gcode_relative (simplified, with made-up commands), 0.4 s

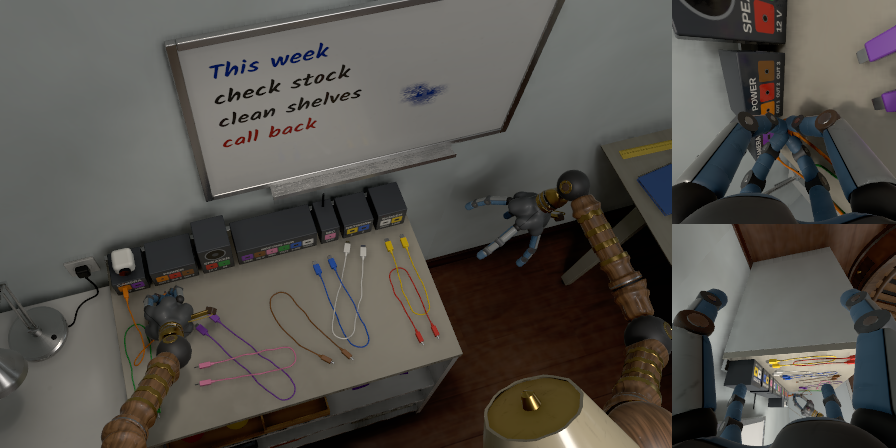R 744 -404 95, 9 49 -87, -59 73 35, 195, tips 0 -110 179, 109 0 179, 0 109 179, -109 0 179. L 820 540 58, 77 5 -64, -40 -73 -55, 3, tips 0 16 177, 9 3 172, -3 -6 172, -18 -4 177. Base. Camera 67 357 1755, 44 -17 -88, -29 -96 4

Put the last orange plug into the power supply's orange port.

T1 G91 G1 X-0.4 Y0.1 Z0.4
T2 G91 G1 X8.4 Y-0.3 Z-1.3 A-0.4 B-0.6 C1.3 S0.0
